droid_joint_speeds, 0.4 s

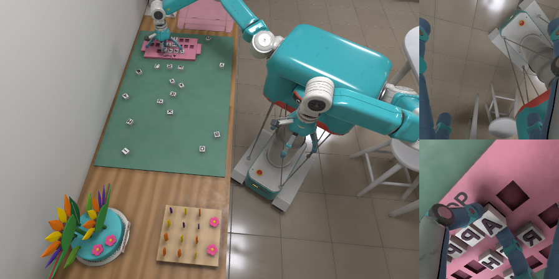R joints 70 128 -108 78 -55 65 -79, 148 -772 41, 1 1 -100, -85 -53 -1, 22, tips 0 -17 124, 92 0 112, 0 18 124, -89 0 114. L joints 124 37 -78 83 -58 97 -16, 417 34 271, 0 0 -100, 0 -100 0, 126, tips 0 73 123, 73 0 123, 0 -73 123, -73 0 123. Torso joints 338. Base. Camera 929 49 983, -42 -28 -86, -58 82 2

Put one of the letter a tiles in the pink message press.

[0.00, -0.01, -0.03, 0.00, 0.02, -0.03, -0.01, 0.95, 0.000, -0.005, 0.002, 0.000, 0.000, 0.000, 0.000, 0.009, 0.003, 0.000, 0.000, 0.000, 0.00, 0.00, 0.00, 0.00, 0.00, 0.00, 0.00, 0.00, 0.000, 0.000, 0.000, 0.000, 0.000, 0.000, 0.000, 0.000, 0.000, 0.000, 0.000, 0.000, 0.000, 0.000, 0.000, 0.000]
